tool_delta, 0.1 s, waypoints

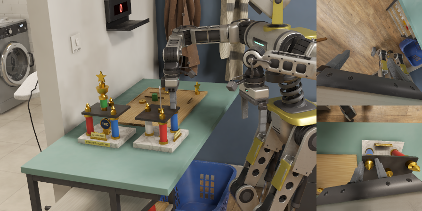R 30 647 1814, 0 100 0, -13 0 -99, 32. L 274 564 1386, 0 100 0, -26 0 96, 110. Base. Camera 793, -2 34 94, 100 5 0

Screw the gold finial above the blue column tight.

R500499500500500396500 L501499501 B500500500
